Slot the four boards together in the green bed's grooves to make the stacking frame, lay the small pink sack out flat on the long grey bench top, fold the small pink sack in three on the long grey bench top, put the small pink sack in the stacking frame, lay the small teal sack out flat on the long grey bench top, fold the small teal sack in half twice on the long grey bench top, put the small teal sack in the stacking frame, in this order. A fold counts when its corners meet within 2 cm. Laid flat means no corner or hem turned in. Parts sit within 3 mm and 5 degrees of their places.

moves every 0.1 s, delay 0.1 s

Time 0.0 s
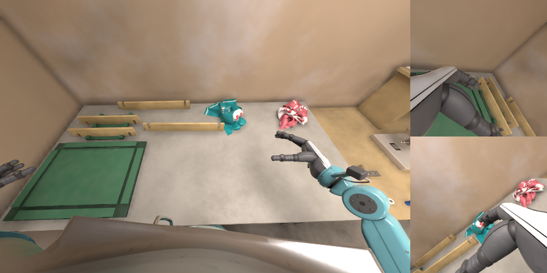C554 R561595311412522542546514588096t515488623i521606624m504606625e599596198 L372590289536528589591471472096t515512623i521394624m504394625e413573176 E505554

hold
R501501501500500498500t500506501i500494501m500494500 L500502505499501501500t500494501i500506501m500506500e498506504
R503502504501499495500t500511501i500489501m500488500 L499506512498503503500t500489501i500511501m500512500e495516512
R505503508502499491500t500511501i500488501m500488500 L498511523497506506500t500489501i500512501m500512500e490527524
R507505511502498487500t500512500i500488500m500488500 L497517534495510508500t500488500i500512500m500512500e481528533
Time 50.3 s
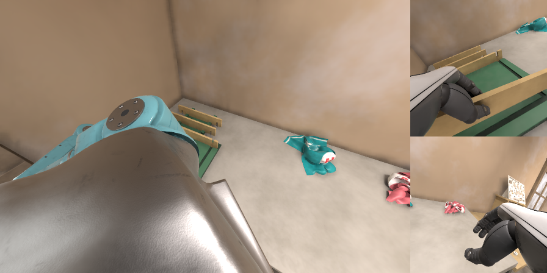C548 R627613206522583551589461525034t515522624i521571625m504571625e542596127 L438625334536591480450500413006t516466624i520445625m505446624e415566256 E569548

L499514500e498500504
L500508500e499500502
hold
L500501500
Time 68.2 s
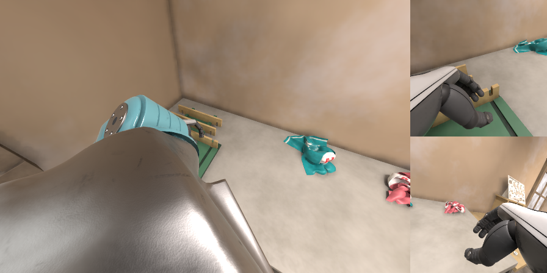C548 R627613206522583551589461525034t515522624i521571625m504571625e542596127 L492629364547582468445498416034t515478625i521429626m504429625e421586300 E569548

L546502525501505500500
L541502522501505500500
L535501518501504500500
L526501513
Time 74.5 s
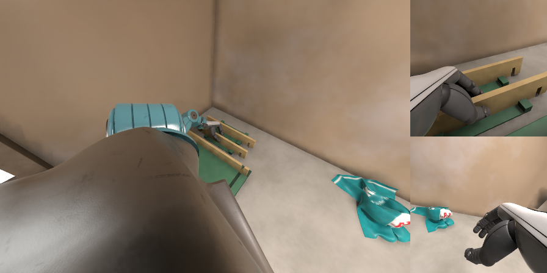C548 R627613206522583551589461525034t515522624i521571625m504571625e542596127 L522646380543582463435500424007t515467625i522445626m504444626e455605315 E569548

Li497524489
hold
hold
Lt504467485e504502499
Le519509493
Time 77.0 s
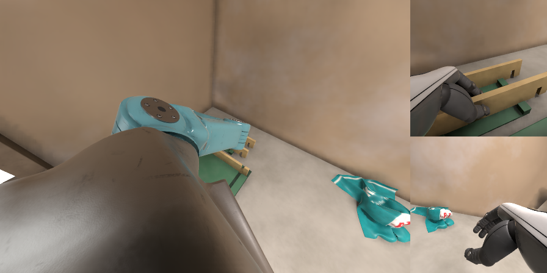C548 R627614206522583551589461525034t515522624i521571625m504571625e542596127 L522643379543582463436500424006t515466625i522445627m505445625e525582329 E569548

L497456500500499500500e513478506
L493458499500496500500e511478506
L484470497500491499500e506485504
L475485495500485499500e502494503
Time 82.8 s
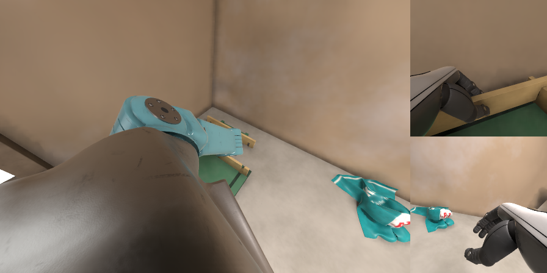C548 R627614206522583551589461525034t515522624i521571625m504571625e542596127 L448640367532583545580502440006t515466625i522446627m504444625e520590324 E569548

hold
L500500500
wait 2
L500500500499500501500
L500501501
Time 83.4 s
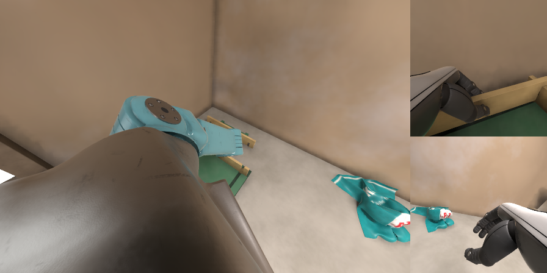C548 R627614206522583551589461525034t515522624i521571625m504571625e542596127 L448640367532583545580502440006t515466625i522446627m504444625e520590324 E569548

L500501501499500501500t507467485i497525488
L500502500
hold
L500502500
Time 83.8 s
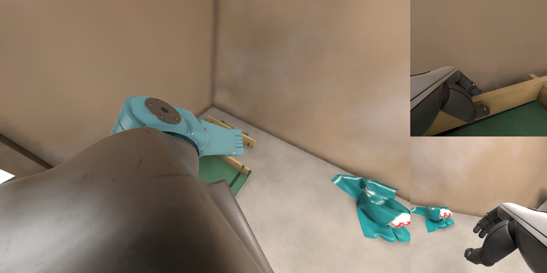C548 R627614206522583551589461525034t515522624i521571625m504571625e542596127 L448641367531584544580502440006t515466625i522446627m504444625e521590324 E569548

L500503500
L500504500
L500504500501501499500
L500505499
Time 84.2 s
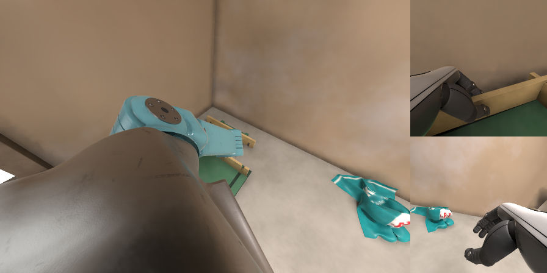C548 R627614206522583551589461525034t515522624i521571625m504571625e542596127 L448642367531584544580502440006t515466625i522446627m504444625e521590323 E569548

L500505499502500499500
L499505499502499499500
L499504499501500499500
L499503500501500499500
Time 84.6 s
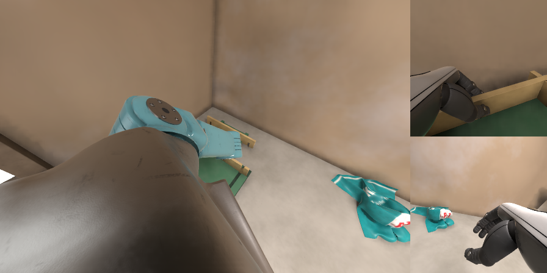C548 R627614206522583551589461525034t515522624i521571625m504571625e542596127 L448644367532583546579503439006t515466625i522446627m504444625e520592322 E569548

L500501500
hold
L500501500
hold
Lt505474490i497519491m500507496
Lt502491498i499507498m500503499
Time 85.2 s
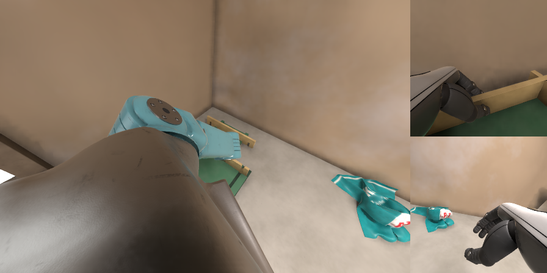C548 R627614206522583551589461525034t515522624i521571625m504571625e542596127 L448645367533582547580502439006t516466625i522446627m504444625e519593322 E569548

Lt500501500i499499500m500499500
Li498498500m500498500
Lt499501500i499498500m500498500
Lt499502500i499498500m500498500
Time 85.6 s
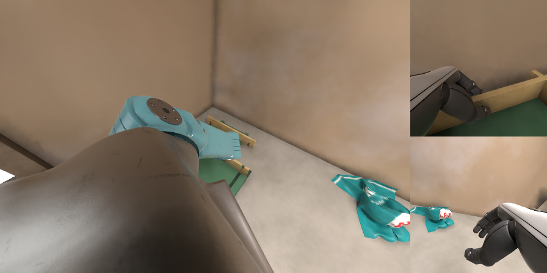C548 R627614206522583551589461525034t515522624i521571625m504571625e542596127 L448645367533582547580502439010t516468625i523444627m504443625e519593322 E569548

Lt499505499i499494499m500495500
Lt499509499i499487499m500489500
Lt500510499i499485499m500487500
Lt500506500i499490499m500491500
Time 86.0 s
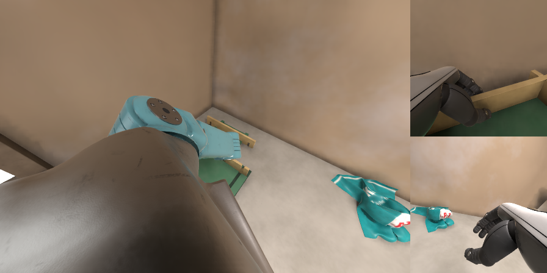C548 R627614206522583551589461525034t515522624i521571625m504571625e542596127 L448645367533582547580502439024t515474624i522436626m504435625e519593322 E569548

Lt500502500
hold
L500499500
L500491500
L500481500
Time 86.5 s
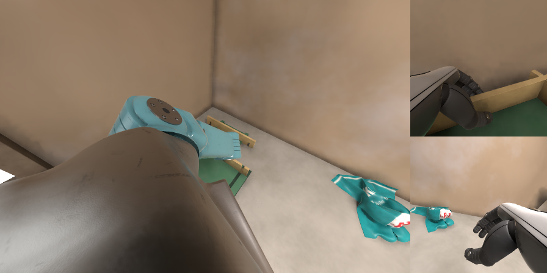C548 R627614206522583551589461525034t515522624i521571625m504571625e542596127 L448645367533582547580502439034t515478624i521429625m504429625e519593322 E569548

L500466500
L503456501500502500500
L513462505500508500500
L525476510500514499500
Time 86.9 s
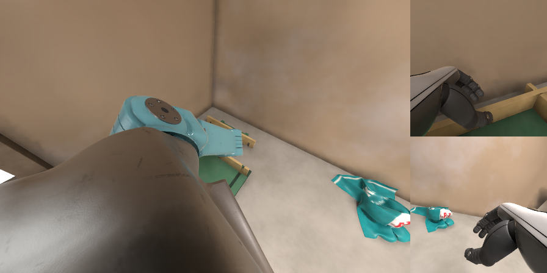C548 R627614206522583551589461525034t515522624i521571625m504571625e542596127 L448632367533582547579503439034t515478624i521429625m504429625e521590324 E569548

L532490512500517499500e507499495
L534498513500518500500e507500493
L535502513500519500500e506501491
L535502513500520500500e504502491
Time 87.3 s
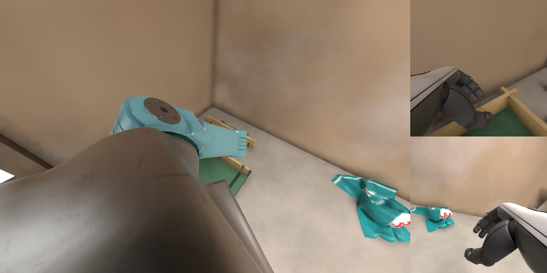C548 R627613206522583551589461525034t515522624i521571625m504571625e542596127 L461626371543582537563502423034t515478624i521429625m504429625e524589322 E569548

L534502513500519500500e503502493
L534503513500519500500e503502494
L535503513500519500500
L535502514500519500500
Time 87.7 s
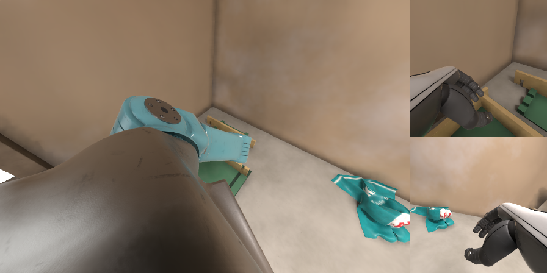C548 R627613206522583551589461525034t515522624i521571625m504571625e542596127 L476627376551583523539502408034t515478624i521429625m504429625e525589319 E569548

L535502514500519500500
L535502513500518499500
L535502513500518499500e500498502
L535502514500519500500e500498504
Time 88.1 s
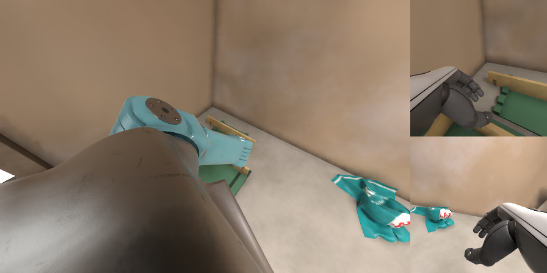C548 R627613206522583551589461525034t515522624i521571625m504571625e542596127 L491628381556583508512501401034t515478624i521429625m504429625e526590317 E569548

L535501514500519500500e498499505
L535501513500519500500e497499505
L535502513500518500500e497498506
L535502514500518500500e496498508
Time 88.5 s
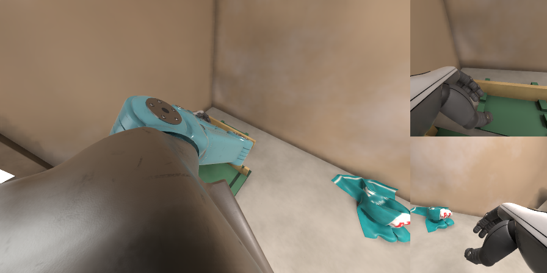C548 R627613206522583551589461525034t515522624i521571625m504571625e542596127 L506629386556583491484500401034t515478624i521429625m504429625e525590319 E569548

L536502514500518500500e496498510
L536502513500519500500e495496512
L535502513500518500500
L533501513501517500500
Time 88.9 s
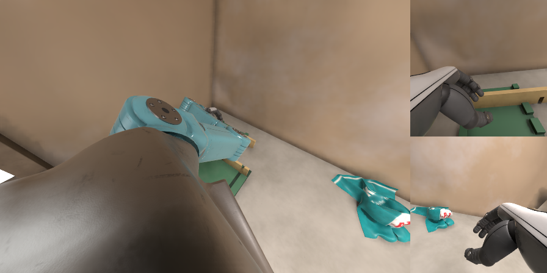C548 R627613206522583551589461525034t515522624i521571625m504571625e542596127 L522630391551583476458500409034t515478624i521429625m504429625e523588323 E569548

L529501511501515499500
L524501508500512499500
L516500506500508500500
L509500504501504500500
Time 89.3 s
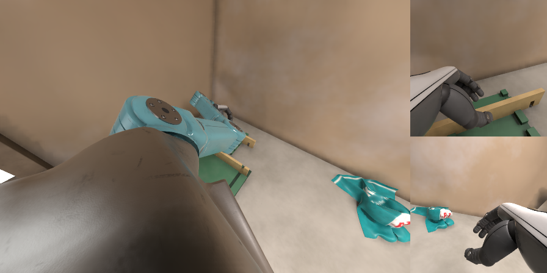C548 R627613206522583551589461525034t515522624i521571625m504571625e542596127 L533630395545582466440500420034t515478624i521429625m504429625e520586329 E569548

L504500502
hold
L500500500500500500500
hold
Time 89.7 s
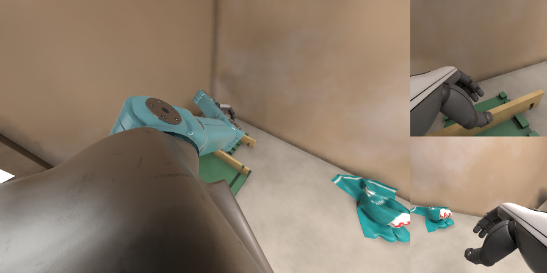C548 R627613206522583551589461525034t515522624i521571625m504571625e542596127 L536631397543583464435500424034t515478624i521429625m504429625e519586331 E569548

L500501500
L500506500
L500512500
L500521500
L500526501
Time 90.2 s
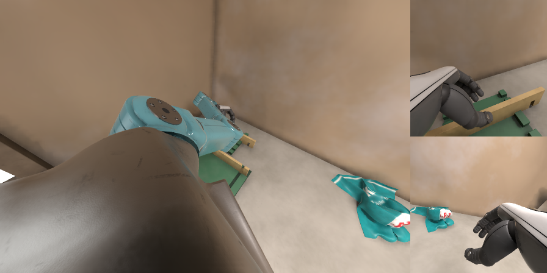C548 R627613206522583551589461525034t515522624i521571625m504571625e542596127 L536634396543583463435500424034t515478624i521429625m504429625e518586331 E569548

L500526500
L500522500
L500516500
L500510500
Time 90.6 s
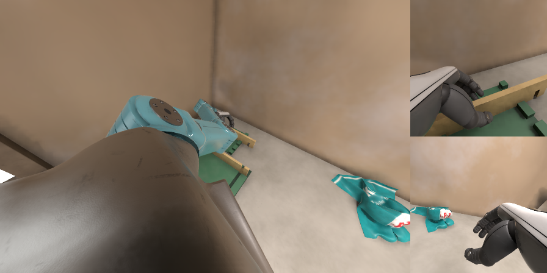C548 R627613206522583551589461525034t515522624i521571625m504571625e542596127 L536644397543583463435500424034t515478624i521429625m504429625e514589331 E569548

Le501498501
hold
hold
Lt500496500i500502500m500503500
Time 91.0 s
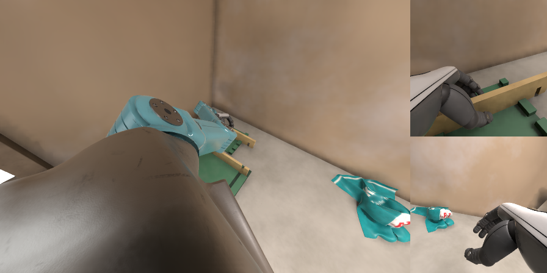C548 R627614206522583551589461525034t515522624i521571625m504571625e542596127 L536646397543583464435500424034t515478624i521429625m504429625e514589331 E569548

Lt500494500i500504500m500505500
hold
Lt500495500i500504500m500505500
Lt500496500i500504500m500505500
Lt500496500i500504500m500505500
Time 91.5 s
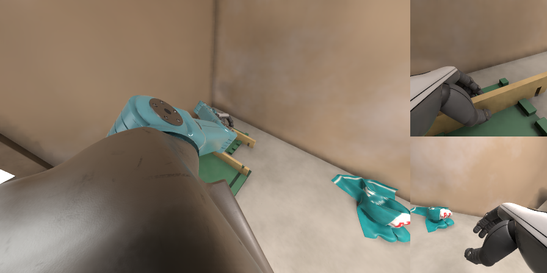C548 R627614206522583551589461525034t515522624i521571625m504571625e542596127 L536646397543583464435500424025t515473624i521432625m504433625e514589331 E569548

Lt500496500i500504500m500505500
Lt500496500i500504500m500505500
Lt500496500i500504500m500505500
Lt500495500i500504500m500505500
